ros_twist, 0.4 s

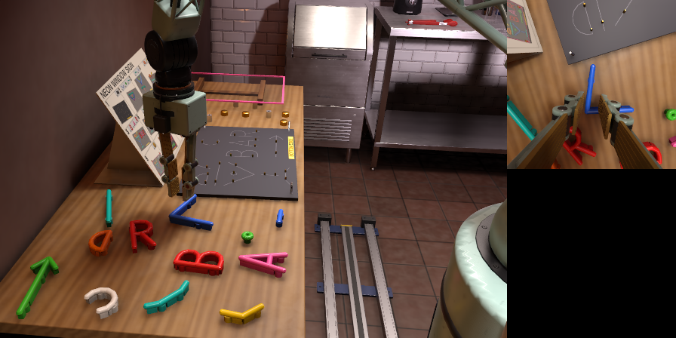R 829 37 77, -1 0 -100, -90 -43 1, 30. Base. Camera -88 520 694, 70 -53 -48, -60 -80 2

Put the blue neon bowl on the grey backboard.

twist: {linear: {x: 0.003, y: 0.000, z: -0.026}, angular: {x: 0.00, y: -0.01, z: -0.02}}
gripper: {position: 0.030}
cmd_vel: {linear: {x: 0.000, y: 0.000}, angular: {z: 0.000}}
